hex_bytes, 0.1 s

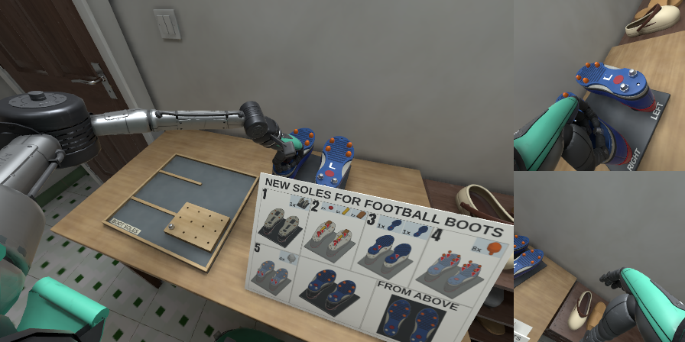R 462 3 208, 0 100 0, 34 0 94, 96, tips 15 -12 123, 21 106 124, 4 106 125, -13 107 122, -28 104 102. L 78 422 429, 0 100 -1, -83 -1 -55, 3, tips 17 -33 106, 18 -60 108, 7 -43 69, -10 -40 61, -21 -40 56. Base. Head 20 39. Camera 554, -3 71 71, 100 4 0

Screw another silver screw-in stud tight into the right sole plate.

8008008008008008000008008008008008008008008008008008008008008008008008008007F98089D5FFF8008008008008008008008007F28007FF7F27FA8037EB800800800800800
